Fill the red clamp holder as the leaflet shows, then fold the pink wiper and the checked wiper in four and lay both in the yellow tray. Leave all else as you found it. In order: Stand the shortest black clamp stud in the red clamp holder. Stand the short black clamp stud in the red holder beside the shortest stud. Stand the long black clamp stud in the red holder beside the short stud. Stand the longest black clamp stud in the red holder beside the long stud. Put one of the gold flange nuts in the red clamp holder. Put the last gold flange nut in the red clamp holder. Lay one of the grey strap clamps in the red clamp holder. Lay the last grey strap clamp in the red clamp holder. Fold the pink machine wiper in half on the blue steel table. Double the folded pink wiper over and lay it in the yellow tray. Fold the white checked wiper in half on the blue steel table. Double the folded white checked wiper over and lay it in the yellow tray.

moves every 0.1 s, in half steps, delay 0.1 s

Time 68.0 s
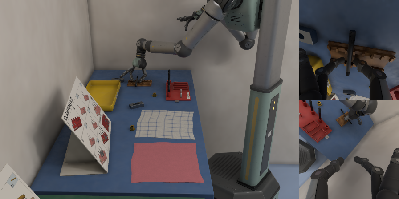C526 R554635782440580506438449559024t500478645i523603629m500520647r477600631e650655782 L469708752483595473598518499020t500519645i523398630m500482646r477397629e541640702

hold
Lt500496500m500504500
Lt500496500m500504500
Lt500496500m500504500
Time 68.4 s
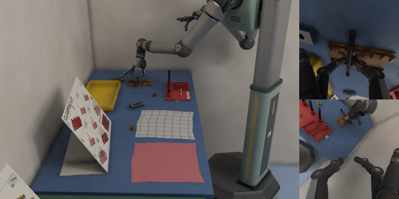C526 R554635782440580506438449559024t500478645i523603629m500520647r477600631e650655782 L469708752483595473598517499012t500516645i523399631m500486646r477397629e541640702

Lt500498500m500504500
Lt500498499m500505498
Lt500490495i500501501m500516492r500505504
Lt500483491i500504504m500526485r500506505
Lt500481490i500507506m500528484r500506505
